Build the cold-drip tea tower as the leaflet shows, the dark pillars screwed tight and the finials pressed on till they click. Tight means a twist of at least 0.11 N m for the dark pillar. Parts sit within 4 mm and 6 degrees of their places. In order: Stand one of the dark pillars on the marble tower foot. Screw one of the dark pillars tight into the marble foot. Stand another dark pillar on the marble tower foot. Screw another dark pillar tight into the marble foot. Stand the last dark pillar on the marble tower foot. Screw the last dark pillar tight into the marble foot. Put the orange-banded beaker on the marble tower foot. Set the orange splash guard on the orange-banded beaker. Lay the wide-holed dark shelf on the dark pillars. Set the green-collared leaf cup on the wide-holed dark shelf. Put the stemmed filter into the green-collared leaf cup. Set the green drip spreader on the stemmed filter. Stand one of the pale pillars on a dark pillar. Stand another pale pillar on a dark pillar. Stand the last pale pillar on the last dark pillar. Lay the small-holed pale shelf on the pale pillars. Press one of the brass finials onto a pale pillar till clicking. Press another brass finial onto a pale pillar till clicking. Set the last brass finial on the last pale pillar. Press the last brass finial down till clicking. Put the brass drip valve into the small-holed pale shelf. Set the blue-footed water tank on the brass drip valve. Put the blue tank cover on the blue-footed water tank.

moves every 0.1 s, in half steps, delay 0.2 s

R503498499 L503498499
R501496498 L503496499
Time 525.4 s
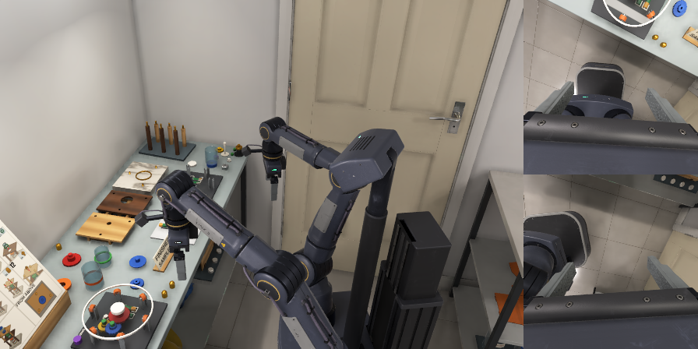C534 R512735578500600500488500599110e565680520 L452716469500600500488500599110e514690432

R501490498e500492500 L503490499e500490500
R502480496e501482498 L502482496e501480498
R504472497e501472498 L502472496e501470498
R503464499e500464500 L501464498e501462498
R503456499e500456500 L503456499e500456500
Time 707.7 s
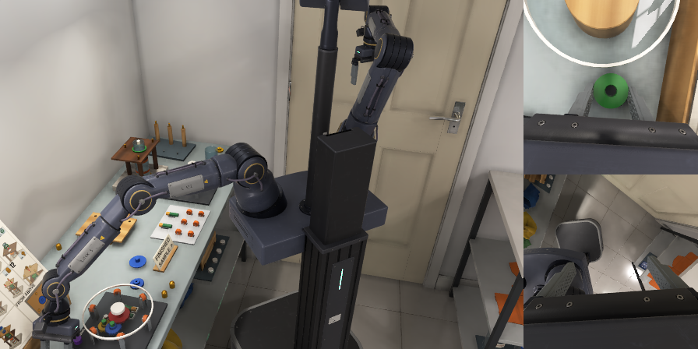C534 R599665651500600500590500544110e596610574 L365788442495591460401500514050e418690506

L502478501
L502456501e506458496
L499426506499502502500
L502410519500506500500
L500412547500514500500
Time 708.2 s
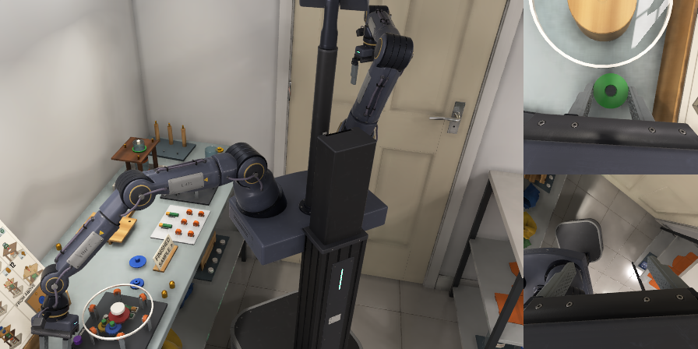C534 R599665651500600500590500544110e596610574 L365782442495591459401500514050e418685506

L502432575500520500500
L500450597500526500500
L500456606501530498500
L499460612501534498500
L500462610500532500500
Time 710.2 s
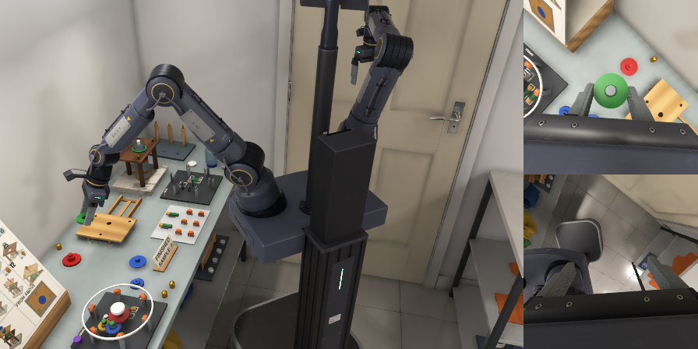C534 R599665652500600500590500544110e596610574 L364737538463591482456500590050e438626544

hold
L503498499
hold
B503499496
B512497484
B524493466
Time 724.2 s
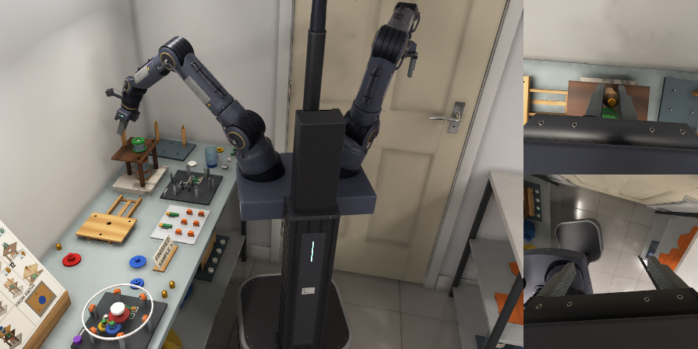C534 R626665663500600500599500511110e597610591 L360732669460591509522500598019e432632623

L503506499
hold
hold
L502500496502500501512
hold
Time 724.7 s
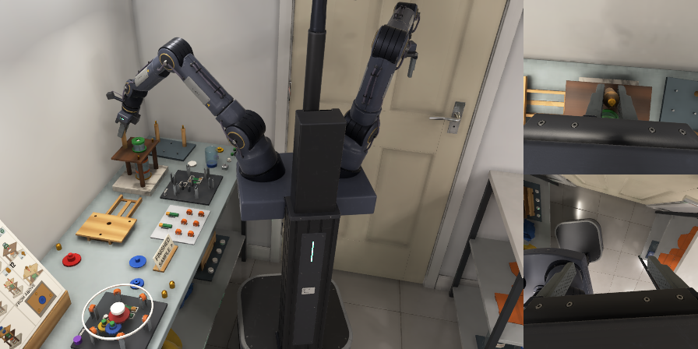C534 R626665663500600500599500511110e597610591 L360735669460591509522500598019e431633624

L501500498500500500500
hold
hold
hold
L501490498
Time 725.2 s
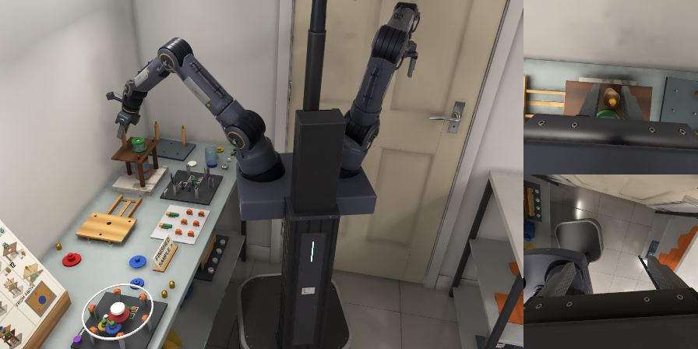C534 R626665663500600500599500511110e597610591 L360735669460591509522500598031e431633624

L501480498
L501464498
L503450499
L503434499
L504428500
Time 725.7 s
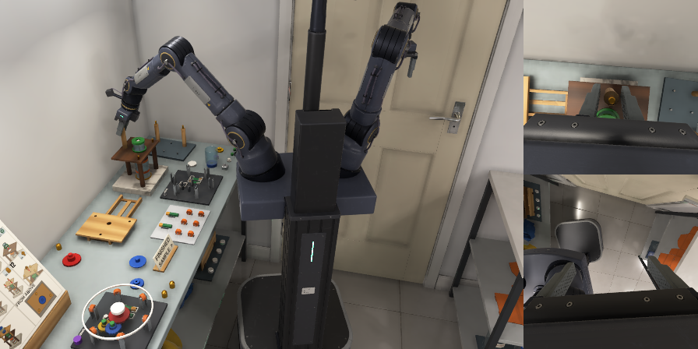C534 R626665663500600500599500511110e597610591 L360730669460591509522500598031e432632623

L511430510500504500509
L520442526499506497500
L536468548498512495500
L554502570498518495500
L562530581498520495500
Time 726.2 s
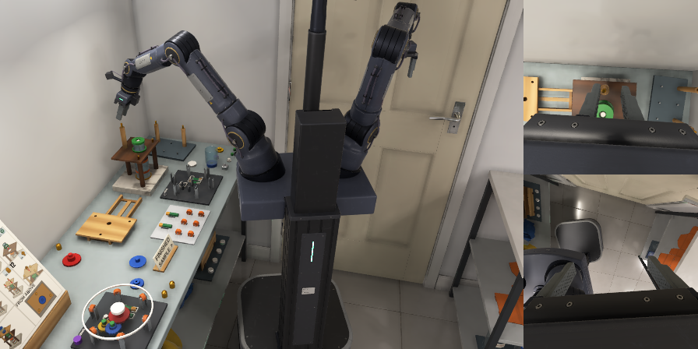C534 R626665663500600500599500511110e597610591 L363714673461592510525500597038e438626619

L564542582497520492500e486524536
L564550582497520492500e483530541
L561550578496520494500e488532545
L562550581498520495500
L563552579498520495500
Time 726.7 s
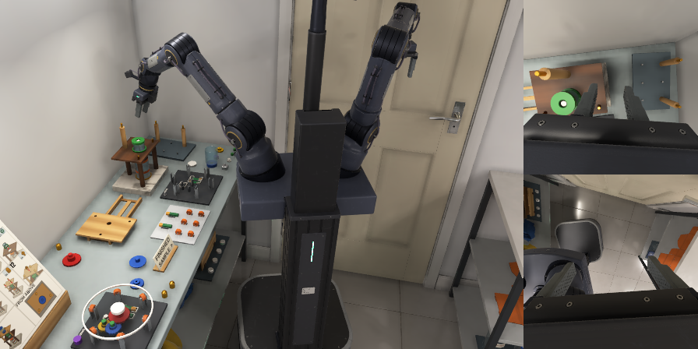C534 R626665663500600500599500511110e597610591 L379724694469594514542500591040e436630627

L564554582496520494500
L563552579496522494500
L562552581496522494500
L563550579496520494500
L560550576496518494500
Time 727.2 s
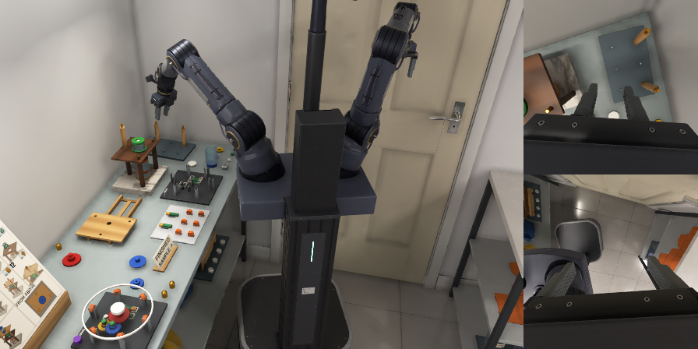C534 R626665663500600500599500511110e597610591 L395738716477596516559500581040e434641642

L560550576496520494500
L552542565497518496500
L540530550497512496500
L522516527498506499500
L511506510500504500500
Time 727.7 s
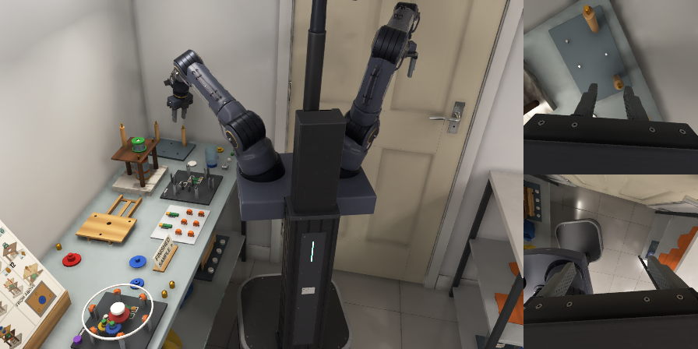C534 R626665663500600500599500511110e597610590 L409750735485598515571500570040e437655658

hold
hold
hold
L501512498
L499526497
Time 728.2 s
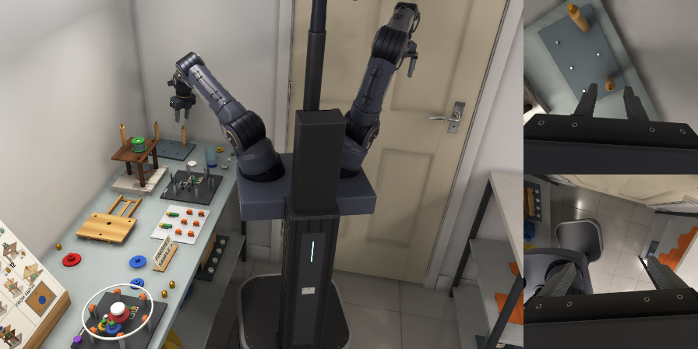C534 R626665663500600500599500511110e597610590 L411752737485598515573500569040e438658661

L499546497
L498556499
L501564498e491544513
L500562500
L501550498
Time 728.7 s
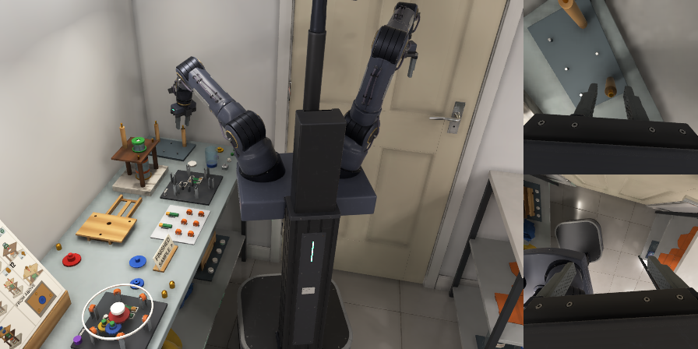C534 R626665663500600500599500511110e597610590 L411762737485598515573500569040e437664663

L501534498
L501516498
hold
L501498498
L501498498500498500460
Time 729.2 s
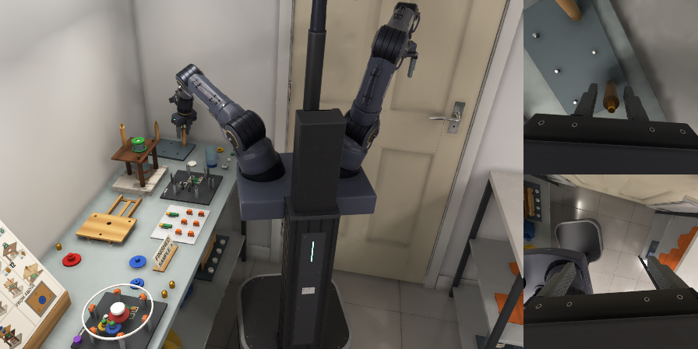C534 R626665663500600500599500511110e597610590 L411772737485598515573500569040e436671665

hold
hold
hold
hold
hold
hold
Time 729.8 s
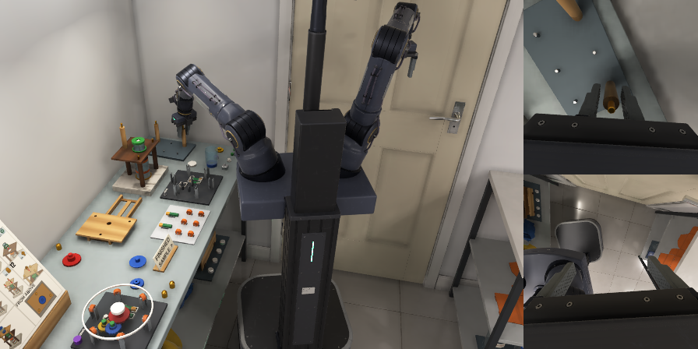C534 R626665663500600500599500511110e597610590 L411772737485598515572500569025e436671665

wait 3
L501486498
L500470496
L497442485501498498500
L490420470501496498500
L483416446500490500500
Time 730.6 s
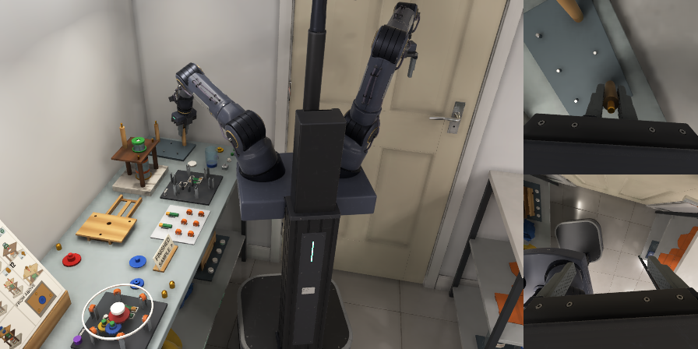C534 R626665663500600500599500511110e597610590 L411771737485598515572500569019e436669665

L477428427500486500500
L471434416500484500500
L472436414498484499500
L472438414498484499500
L470436413500484500500e498442429
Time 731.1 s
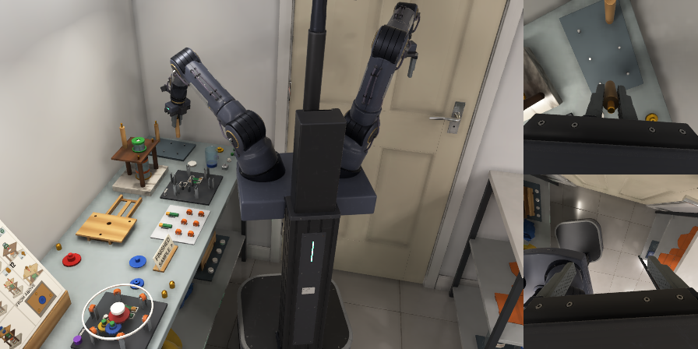C534 R626665663500600500599500511110e597610590 L406751723484598514565499576019e434650652

L470436410500484500500
L471436411500484500500
L474440415498484499500
L472440414498484499500
L470440410500484500500
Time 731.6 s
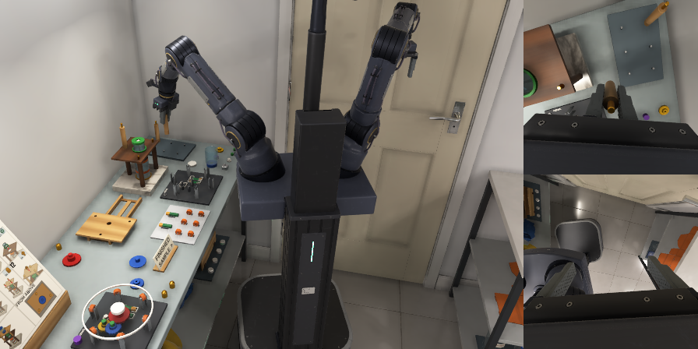C534 R626665663500600500599500511110e597610591 L398735700482598512554499584019e435634634

L471444408500484500500
L470452406500482500500
L468462400498482499500
L465480397498480499500
L468496400500482500500
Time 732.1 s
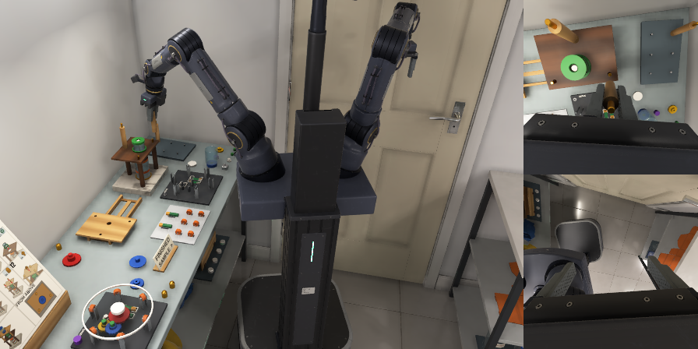C534 R626665663500600500599500511110e597610591 L390721677481598509541499591019e441623618

L467514402500482500500
L471528411500484500500
L478532433499488502500
L489528461499492502500
L496516482
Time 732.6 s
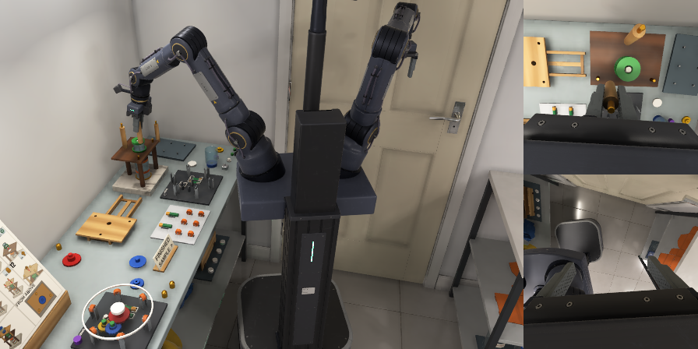C534 R626665663500600500599500511110e597610591 L381721652480598506525499597019e445620610

hold
L501498498
hold
hold
L502504501
L502512501
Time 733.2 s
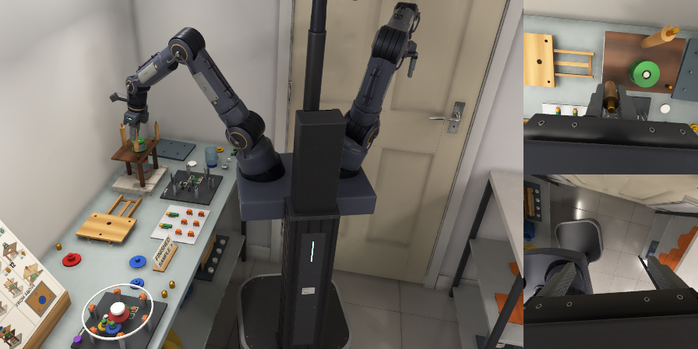C534 R626665663500600500599500511110e597610591 L380725646480598505522500598019e444621609

L502522501
L502526501
L502522501
L501516498
L501514498
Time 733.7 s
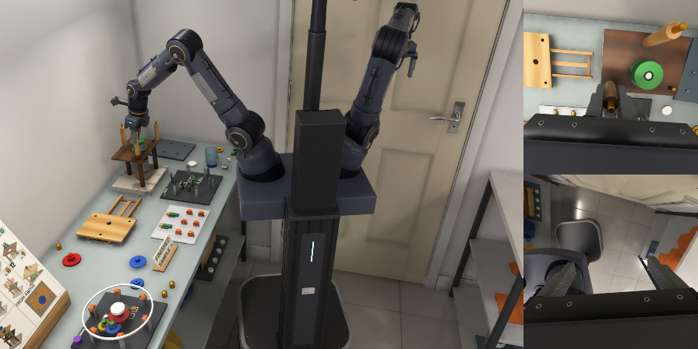C534 R626665663500600500599500511110e597610591 L380730647480598505522500598019e442622611

L502516496
L503516499
L503514499
hold
hold
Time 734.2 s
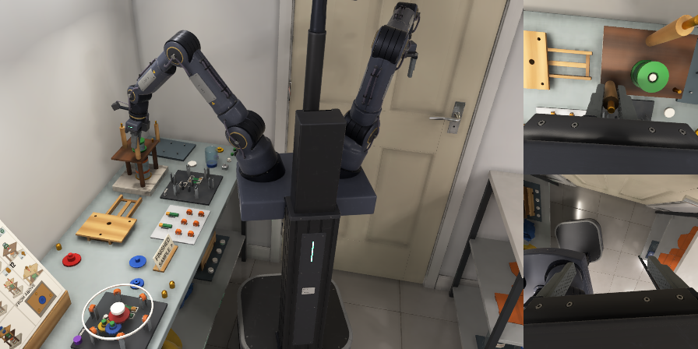C534 R626665663500600500599500511110e597610591 L380735647480598505522500598019e440624612

hold
L501500498500500500512
hold
hold
hold
L500498500
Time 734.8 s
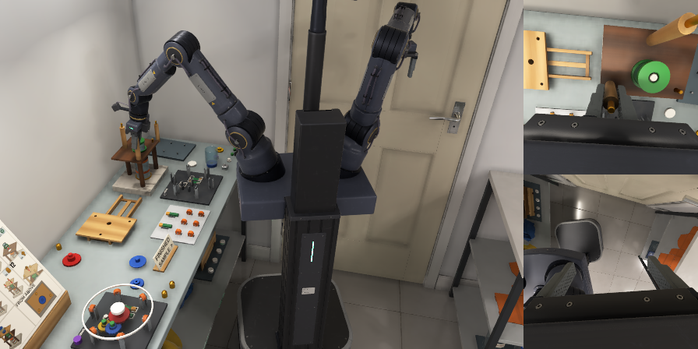C534 R626665663500600500599500511110e597610591 L380735647480598505522500598026e439624612

L500488500
L502478501
L503460499
L501444498
L500432500
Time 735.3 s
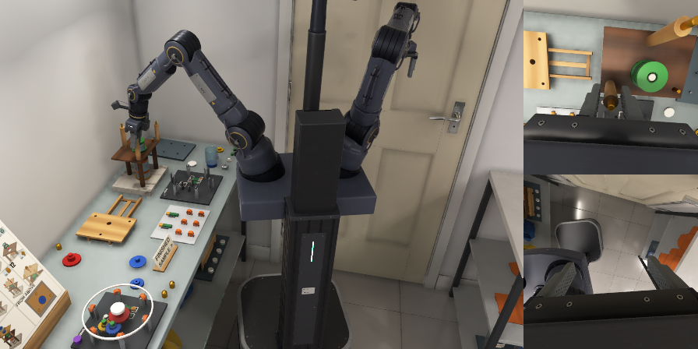C534 R626665663500600500599500511110e597610591 L380733647480598504522500598031e440623612

L501426503500500500509
L502432519501502503500
L500446540502504505500
L498478569503506508500e490506511
L496506595503508511500e472520528
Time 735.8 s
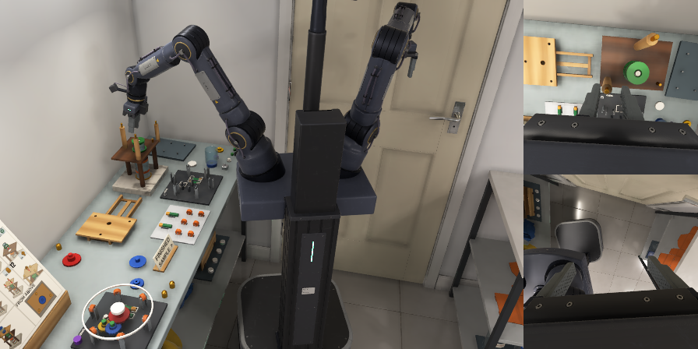C534 R626665663500600500599500511110e597610591 L380716650478597505522500597031e447618608

L494530607503510513500e464530544
L494538612504512513500e465534556
L497542606504510513500e466536561
L499544607504510513500
L497544606505510512500
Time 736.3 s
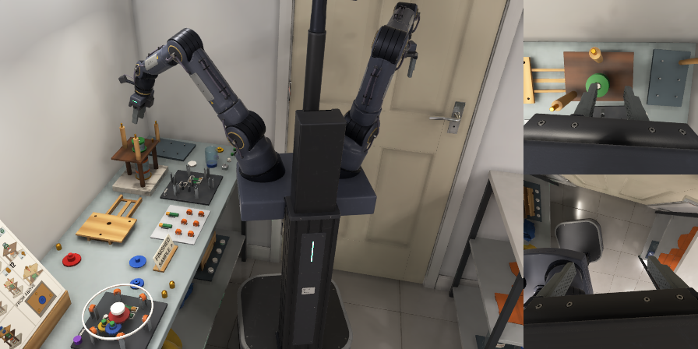C534 R626665663500600500599500511110e597610591 L378720675470595510530500595040e441623616

L495544606505510512500
L497544606505510512500
L499544607507512513500
L497542606507510513500
L496542604507510513500
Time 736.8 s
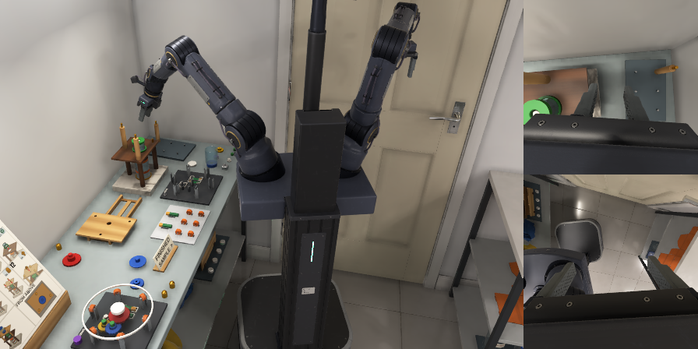C534 R626665663500600500599500511110e597610591 L377731700462591515538500593040e435635635

L496542604507510513500
L496542604507510513500
L498540605507510513500
L496538599505510512500
L496532581506508510500
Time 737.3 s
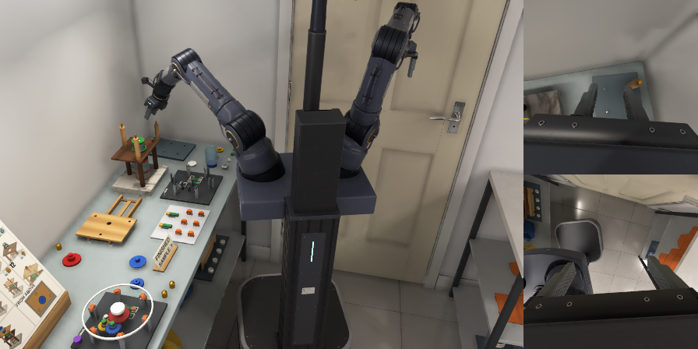C534 R626665663500600500599500511110e597610590 L376744731454585525547499588040e435653655

L497524559505506507500
L498510530
L499502511501502503500
L500498500
hold
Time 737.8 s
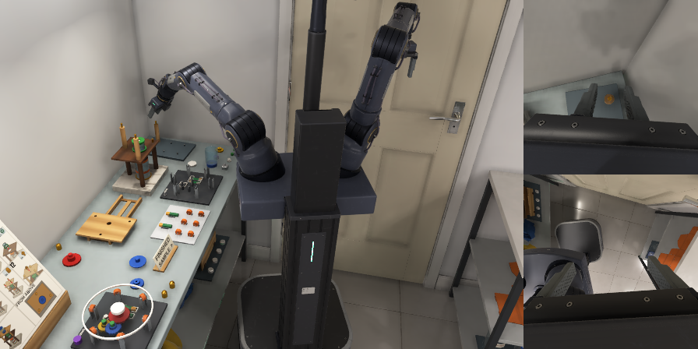C534 R626665663500600500599500511110e597610590 L376751748450581530551500586040e438670666

hold
L499506497
L499520497e490520497
L502540496e492530503
L501552498
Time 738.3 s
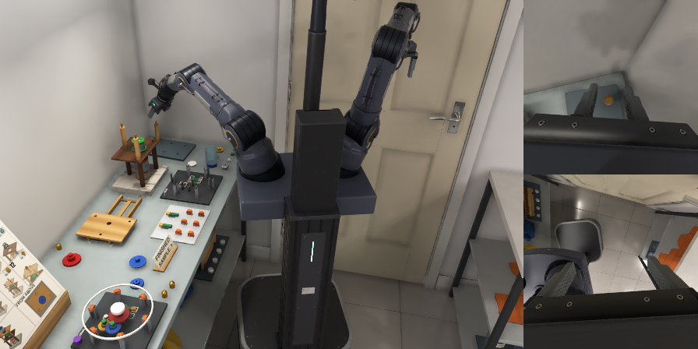C534 R626665663500600500599500511110e597610590 L376752748450581530552500585040e438671667

L501564498
L501564498
L501554498
L501540498
L501522498
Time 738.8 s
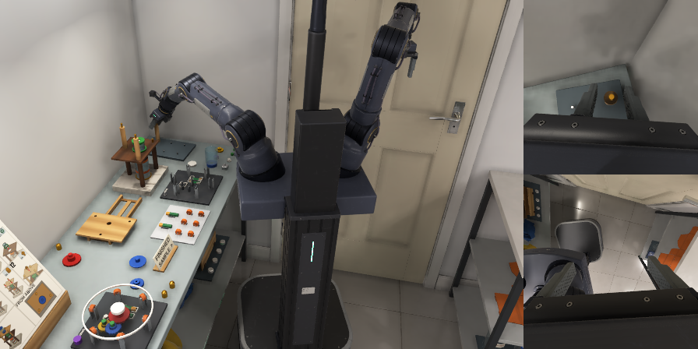C534 R626665663500600500599500511110e597610590 L376767748450581530552500585040e437681668

hold
hold
L503498499500500500460
hold
hold
hold
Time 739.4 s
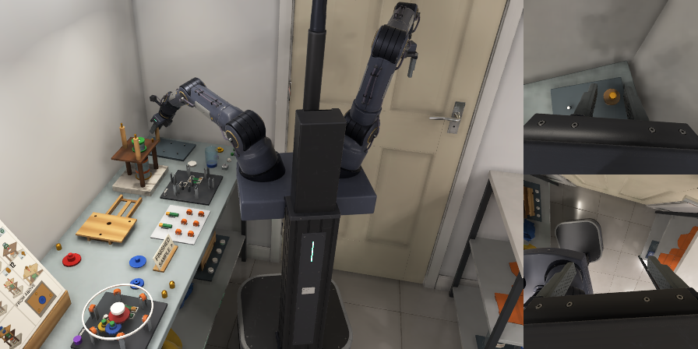C534 R626665663500600500599500511110e597610590 L376772748450581530552500586040e437686669

hold
hold
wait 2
L502486496
L501470494
L502440483500494500500
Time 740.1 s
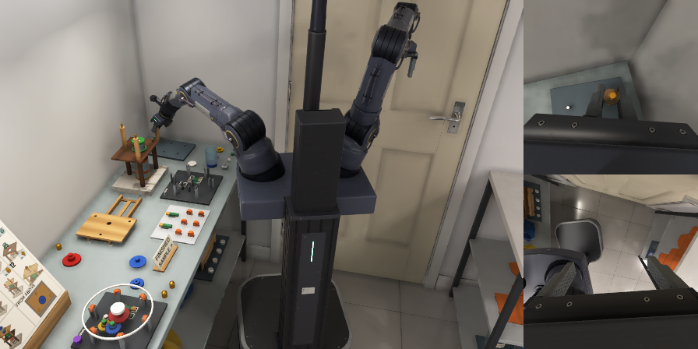C534 R626665663500600500599500511110e597610590 L376772748450581530552500585019e437687669

L506420467500488500500
L510412442500480500500
L512426419500472500500
L513434405500466500500
L512438403500464500500
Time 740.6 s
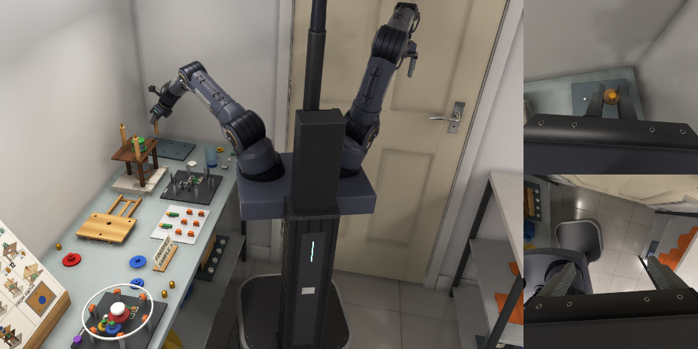C534 R626665663500600500599500511110e597610590 L377755739447581525543500590019e439669666

L512438403498464499500e523420464
L514440404498466499500
L515440404500466500500
L516440403500464500500
L514440402498464499500
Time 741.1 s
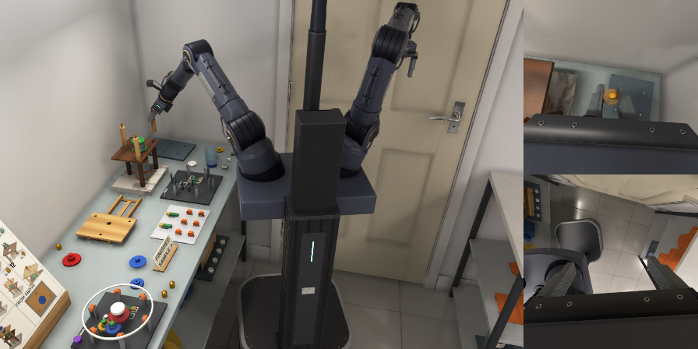C534 R626665663500600500599500511110e597610590 L380739714442581508513500599019e445645658

L514444402498464499500
L517454401500464500500
L517468405500466500500
L511480425498472499500
L509492448498480499500
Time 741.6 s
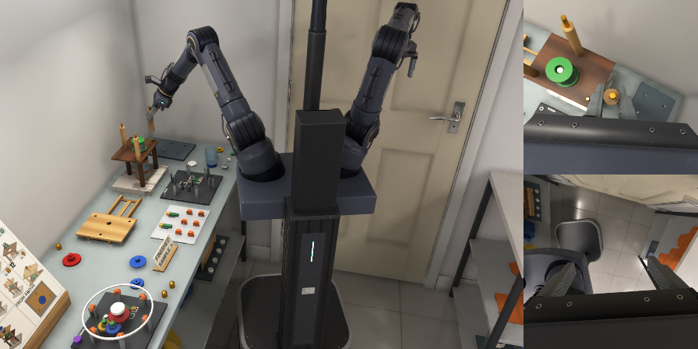C534 R626665663500600500599500511110e597610591 L384727692442581492485499599019e452629646

L506498471
hold
hold
hold
L499506497e493504501
L499514497e493508505
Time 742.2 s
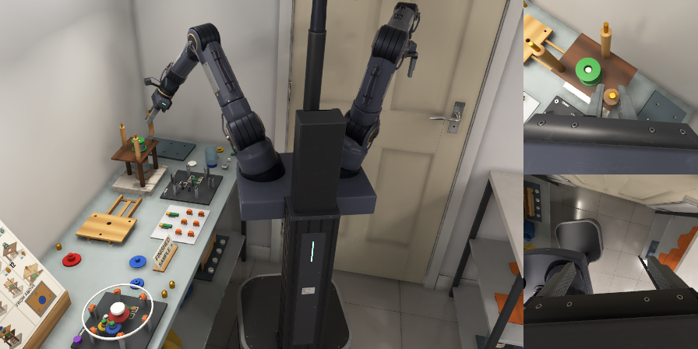C534 R626665663500600500599500511110e597610591 L386724680444581482470500595019e453626642

L499522497499500502500e496512512
L500524500
L501522498
L501516498
L502516496
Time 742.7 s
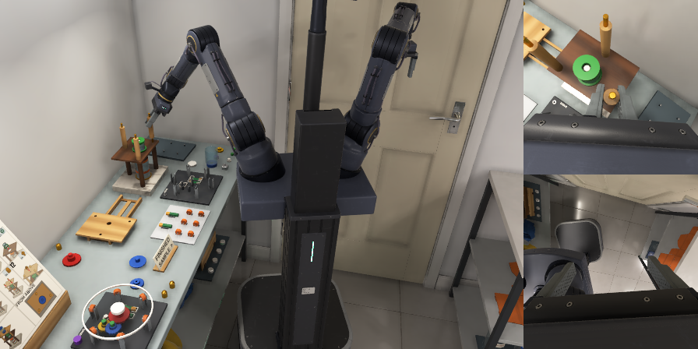C534 R626665663500600500599500511110e597610591 L385729680444581482470500595019e452628644

L501514498
L501516498
L501512498
L501508498502500501500
hold
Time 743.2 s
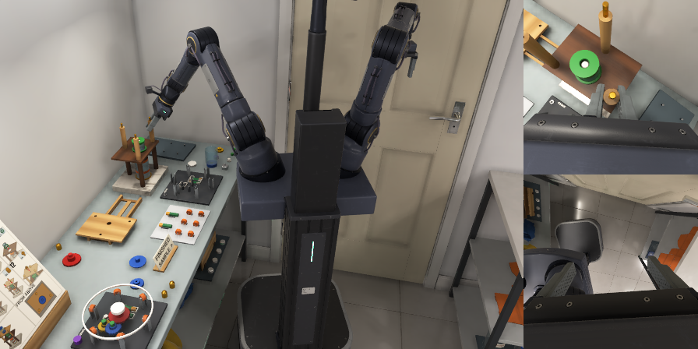C534 R626665663500600500599500511110e597610591 L385734680444581482470500595019e452630647

hold
hold
L499500497500500500512
hold
hold
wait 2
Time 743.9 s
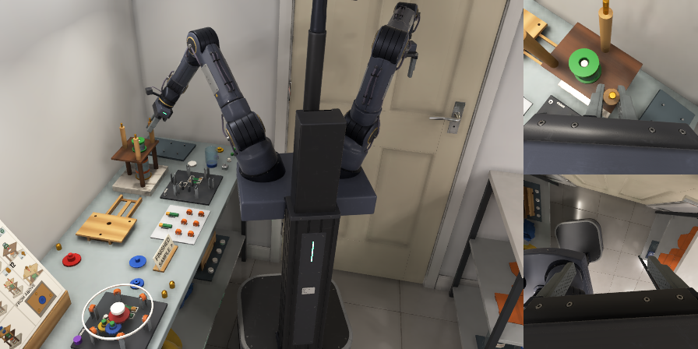C534 R626665663500600500599500511110e597610591 L385734680444581482470500595022e451630647

hold
L501490498
L501480498
L503464499
L503450499
L502434496500498500500
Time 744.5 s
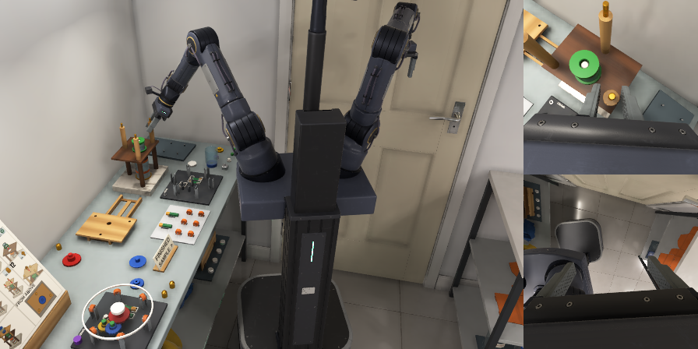C534 R626665663500600500599500511110e597610591 L385734680443581482470500595031e452630647

L503428495
L512428486497486501540
L523434469493466501540
L539452450487446498540
L548474437484432496540
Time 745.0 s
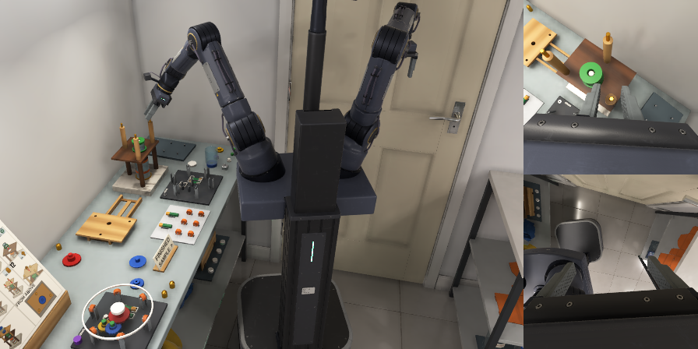C534 R626665663500600500599500511110e597610591 L386717679444580480466500594031e454623638

L555490432482426495531
L560496432482424491500
L562498433484424487500
L561500437488424485500e475518510
L554500447491434486500
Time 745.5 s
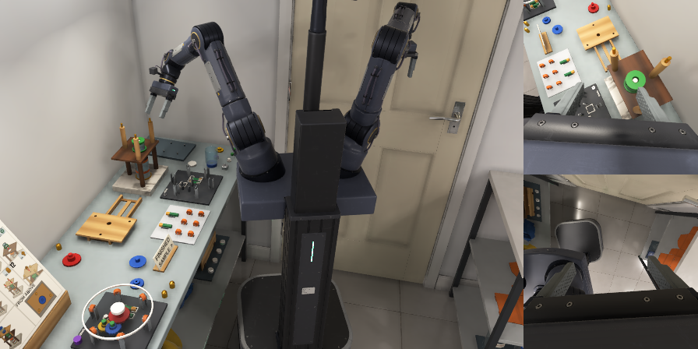C534 R626665663500600500599500511110e597610591 L399710664470577444421513560081e456625643

L540498462495450488500
L526498475496468494500
L513500489497486496500
hold
hold
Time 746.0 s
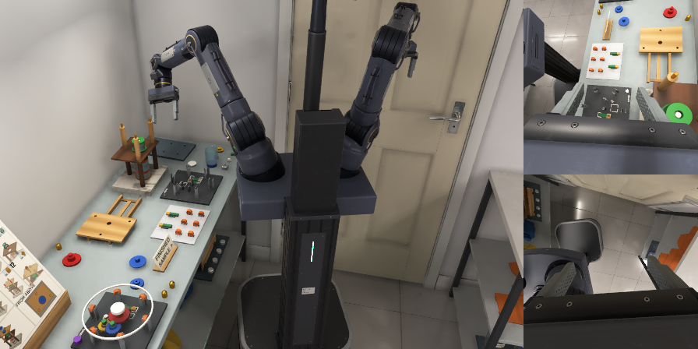C534 R626665663500600500599500511110e597610591 L410710653511573433404525513081e451628643

hold
B496501500
B485505500
B474509500
B470510501
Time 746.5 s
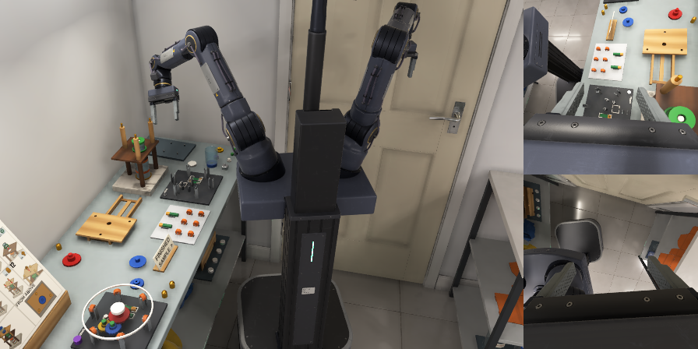C534 R626665663500600500599500511110e597610590 L411710652512573433404526511081e451628643

B477507501
hold
hold
hold
hold
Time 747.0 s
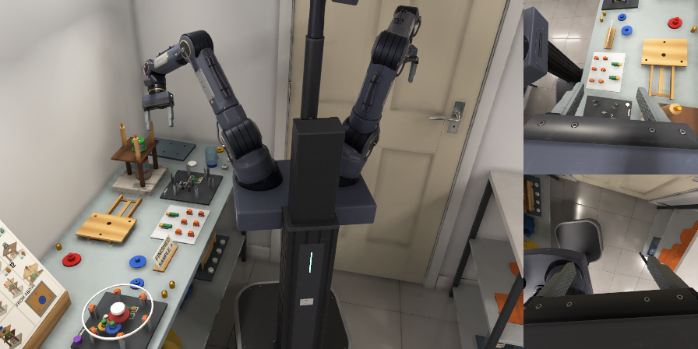C534 R623665649500600500599500511110e595610578 L408710639512573433404526511081e448628631

hold
hold
hold
hold
L503504490499486497500
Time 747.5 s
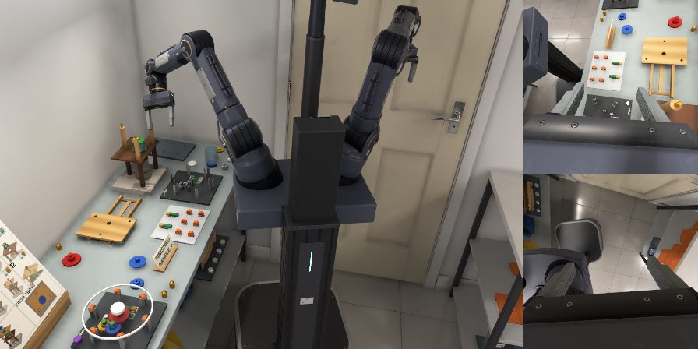C534 R624665651500600500599500511110e595610579 L408710641512573433404526511081e449628632

L505510478499470493500
L507518465500450487500
L508524459502434483500
L508528457505426482500
L508528459509426482500
